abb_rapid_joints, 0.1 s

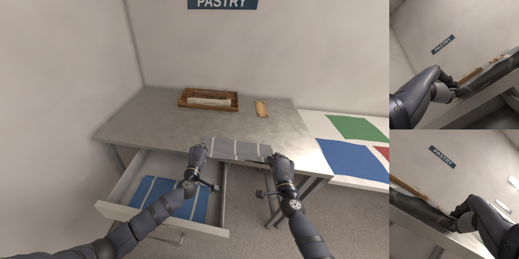R joints 4 21 -15 94 -79 -12 101, 632 -236 905, 85 5 -53, 53 2 85, 0, tips 15 36 126, 22 51 126, 3 51 127, -13 48 122, -27 49 110. L joints 14 14 -40 90 -74 -32 92, 629 65 898, 84 -9 -54, -54 6 -84, 0, tips 14 -39 125, 22 -51 126, 5 -52 126, -12 -47 122, -27 -48 109. Torso joints 729. Base. Head 11 40. Camera 133 17 1450, 75 15 -64, 20 -98 0
T_ROB_R: MoveAbsJ [4.2,21.1,-14.8,94.5,-79.4,-12.5,100.5], vmax, fine, tool0;
T_ROB_R: g_MoveTo 0.0;
T_ROB_R: Set_thumb [15.2,36.0,125.5];
T_ROB_R: Set_index [22.3,50.8,125.8];
T_ROB_R: Set_middle [3.3,51.1,126.8];
T_ROB_R: Set_ring [-12.9,48.4,122.4];
T_ROB_R: Set_little [-27.1,49.0,109.6];
T_ROB_L: MoveAbsJ [14.2,13.7,-39.6,90.4,-74.2,-32.3,91.8], vmax, fine, tool0;
T_ROB_L: g_MoveTo 0.0;
T_ROB_L: Set_thumb [13.8,-38.8,124.7];
T_ROB_L: Set_index [21.8,-51.1,125.9];
T_ROB_L: Set_middle [4.8,-51.7,126.0];
T_ROB_L: Set_ring [-12.1,-46.8,122.0];
T_ROB_L: Set_little [-27.1,-48.5,109.1];
Set_torso [728.8];
Set_base [0.0,0.0,0.0];
Set_head [11.4,40.0];

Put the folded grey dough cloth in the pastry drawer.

T_ROB_R: MoveAbsJ [6.8,26.3,-19.6,96.9,-58.8,-17.0,85.0], vmax, fine, tool0;
T_ROB_R: g_MoveTo 0.6;
T_ROB_R: Set_thumb [18.7,70.2,109.7];
T_ROB_R: Set_index [19.3,31.1,116.9];
T_ROB_R: Set_middle [5.0,40.4,121.3];
T_ROB_R: Set_ring [-12.6,47.2,121.8];
T_ROB_R: Set_little [-27.2,49.8,109.6];
T_ROB_L: MoveAbsJ [15.0,13.3,-38.7,92.8,-63.7,-33.1,81.0], vmax, fine, tool0;
T_ROB_L: Set_thumb [18.5,-70.7,109.4];
T_ROB_L: Set_index [18.8,-31.1,116.6];
T_ROB_L: Set_middle [5.1,-42.3,121.5];
T_ROB_L: Set_little [-27.0,-48.4,109.1];
Set_head [11.4,40.1];
